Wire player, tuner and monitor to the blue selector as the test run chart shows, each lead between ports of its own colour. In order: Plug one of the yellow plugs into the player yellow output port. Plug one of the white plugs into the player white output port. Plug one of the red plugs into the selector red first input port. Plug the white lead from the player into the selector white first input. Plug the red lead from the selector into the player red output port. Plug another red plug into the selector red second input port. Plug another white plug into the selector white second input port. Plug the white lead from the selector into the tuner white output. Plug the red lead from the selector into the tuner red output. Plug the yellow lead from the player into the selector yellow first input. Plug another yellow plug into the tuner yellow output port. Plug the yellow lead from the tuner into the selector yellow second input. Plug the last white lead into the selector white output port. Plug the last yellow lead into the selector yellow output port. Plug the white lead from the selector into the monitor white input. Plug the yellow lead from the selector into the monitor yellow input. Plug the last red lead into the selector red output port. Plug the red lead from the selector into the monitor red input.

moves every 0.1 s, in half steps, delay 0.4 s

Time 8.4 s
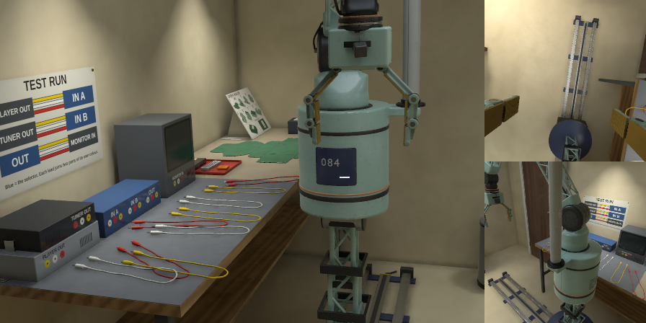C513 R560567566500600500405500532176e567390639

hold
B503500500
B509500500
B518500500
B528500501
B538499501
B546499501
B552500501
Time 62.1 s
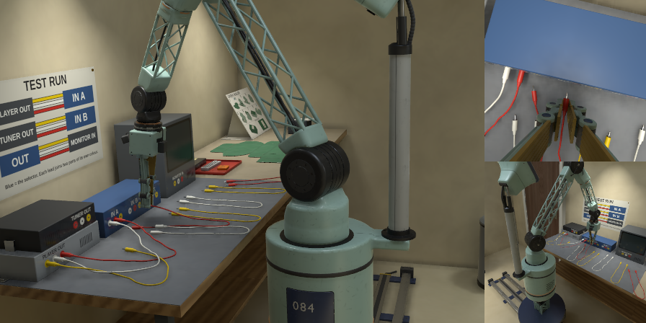C513 R415640732490599502527501596011e476459689

hold
hold
hold
hold
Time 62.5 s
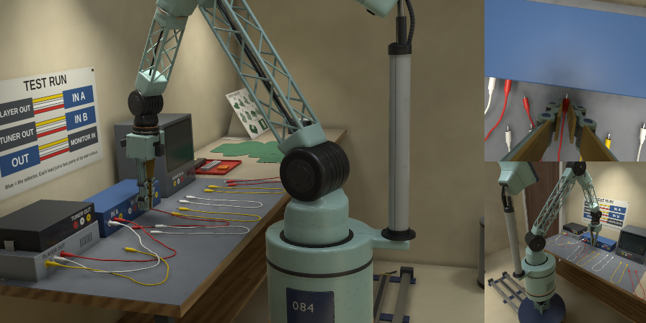C513 R413644735491600503533500595011e473462692

R492500503
R483500506
R479500508
R479500508
R477500508
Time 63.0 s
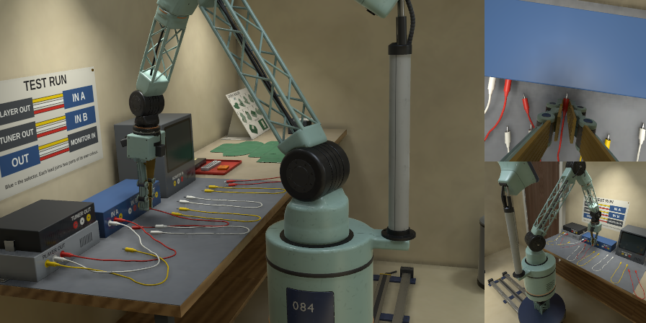C513 R413644735490599503533500595011e473462692

R477500510
R481500506
R487500505
R498500502
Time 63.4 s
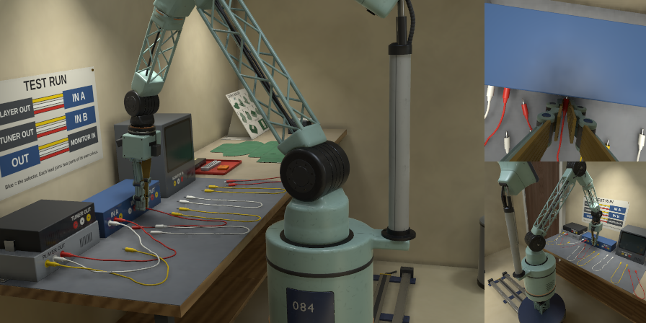C513 R409644736491600503533500595011e471463692

R504500498
R504500498
hold
hold
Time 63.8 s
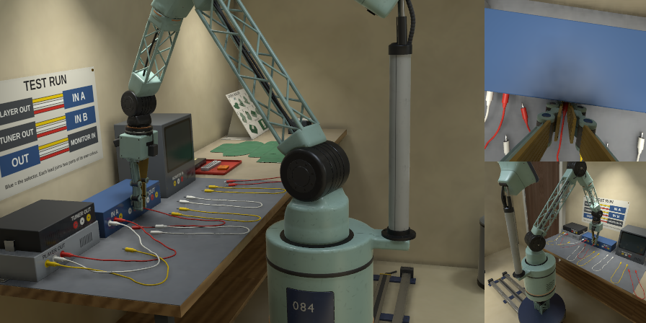C513 R407644737491600503533500594011e469464693

R504500498498500498511
hold
R504500498500500500500
hold
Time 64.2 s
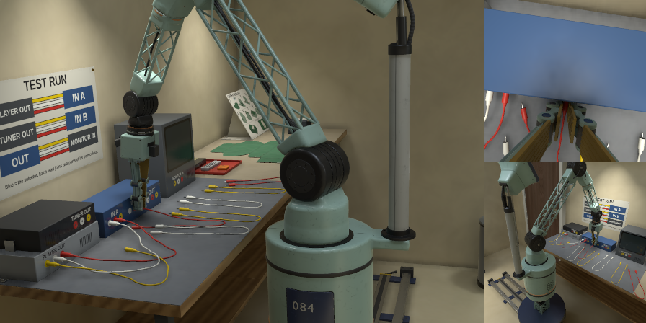C513 R407644737490599504533500594011e470463692

hold
hold
R502490498
R509474493
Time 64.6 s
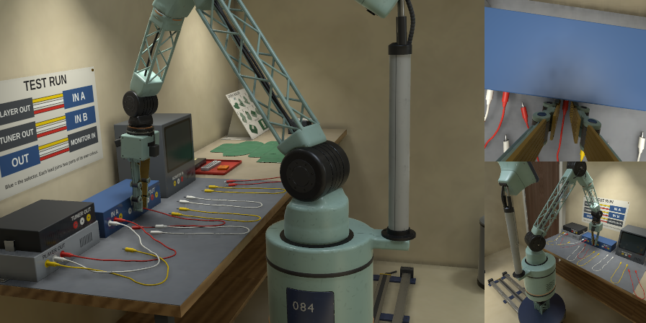C513 R408644737490599503533500594022e470464693

R518458480500498500504
R528448465500496500500
R536452448500490500500
R546466433500482500500
R547484425498478498500
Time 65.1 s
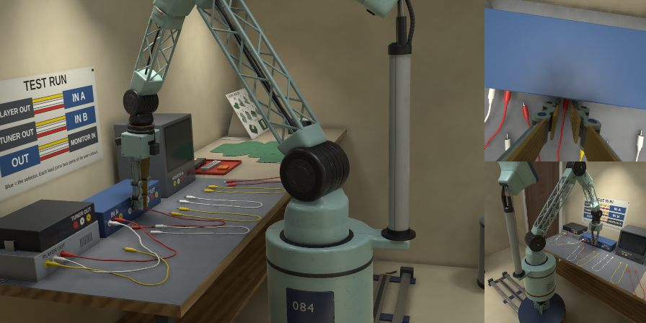C513 R409642736490599503533500594022e472462691

R544494426498478498500
R535498439496482498500
R527498457496488498500
R515498473496492498500
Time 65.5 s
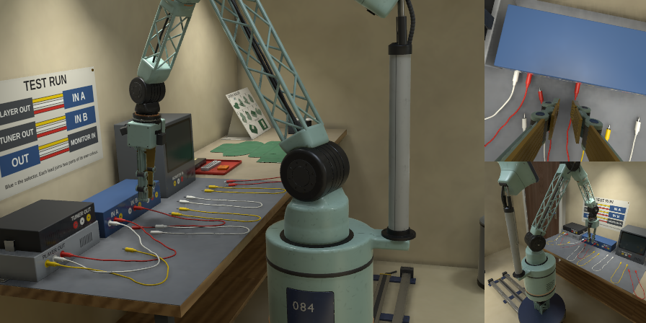C513 R415633728489599504528499596026e482454681

R505500489
hold
hold
hold
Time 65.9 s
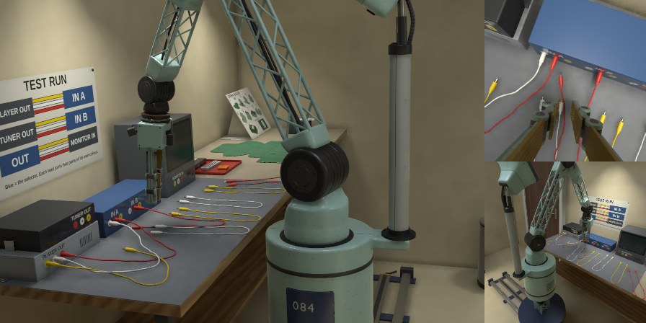C513 R424631714489599503513499599026e488449674

R504518498498500498495
R510538499499502494500
R514560500499502492500
R516566498499502492500
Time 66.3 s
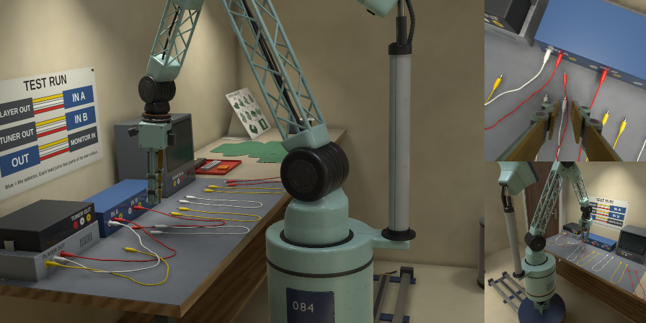C513 R424631712489599502512500599026e488449674

R514564498501500494500
R510552499500500496500
R504540498
R502532500
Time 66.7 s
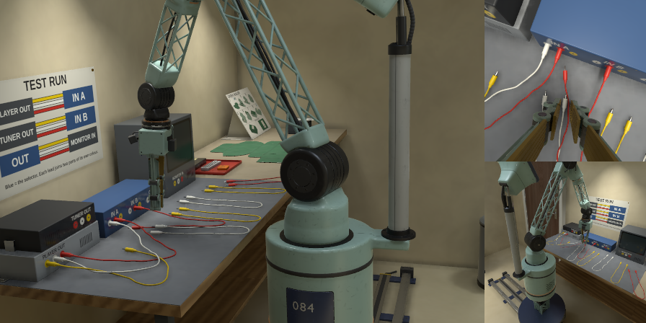C513 R426638712493600500512500599021e482452678

R500518500
hold
hold
hold
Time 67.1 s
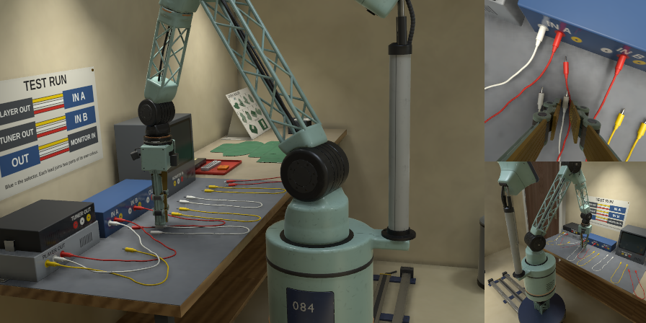C513 R428650712496600500513500599021e473458684

hold
R500502500500500500479
hold
hold
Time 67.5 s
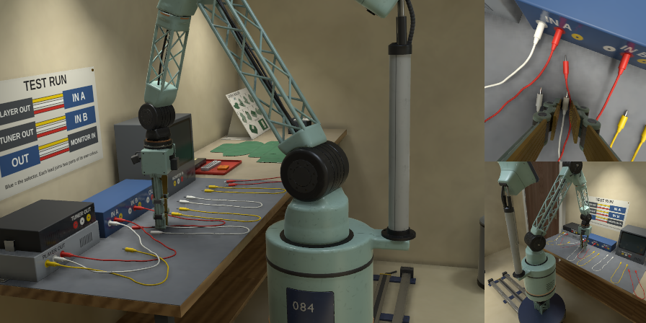C513 R428652712496600500513500599021e472460685

hold
hold
hold
hold
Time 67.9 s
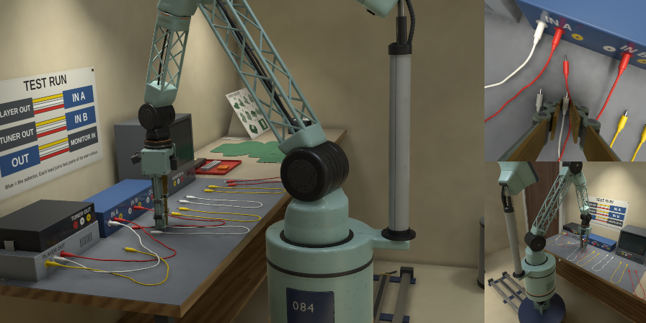C513 R428652712496600500513500599021e472460684

hold
R498480502
R495458508
R486434517500506498500
R473430529500512498500
R457452544498520498500
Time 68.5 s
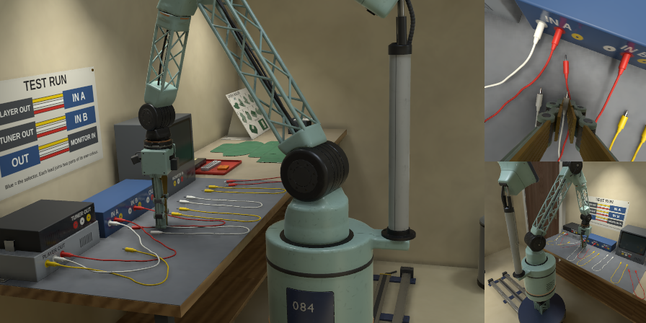C513 R428652712496600500513500599011e472460685

R446484554500528500500
R442514552500524500500
R447522540502516502500
R456528529
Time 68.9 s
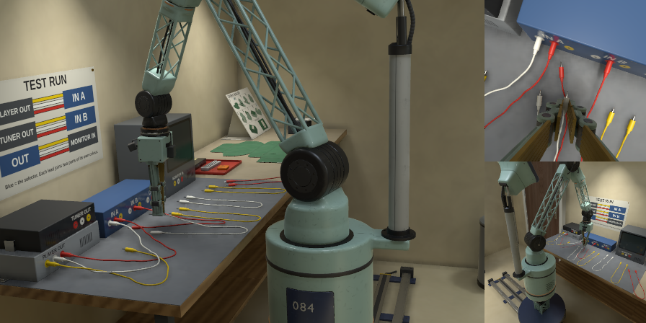C513 R426640715497600501517500599011e479455680

R470524519
R483514510
hold
hold
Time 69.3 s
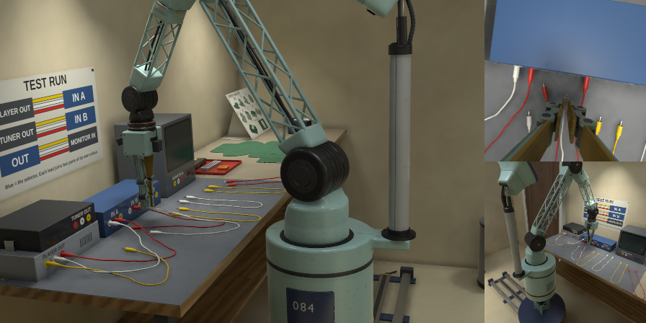C513 R414640725498600500532501595011e473459686

hold
R492500503
R483500506
R479502508
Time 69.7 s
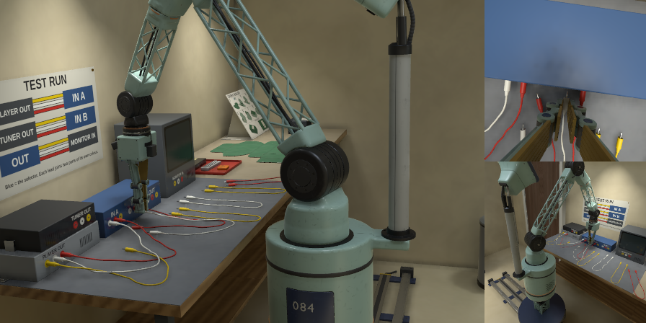C513 R410643727497600501533500594011e469462688

R479500508
R479500508
R475500509
R481500508
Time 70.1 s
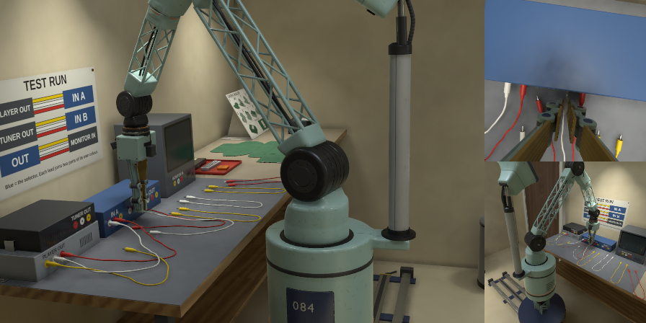C513 R409643728496600501533500594011e468463688

hold
R498500502
R504500498
hold
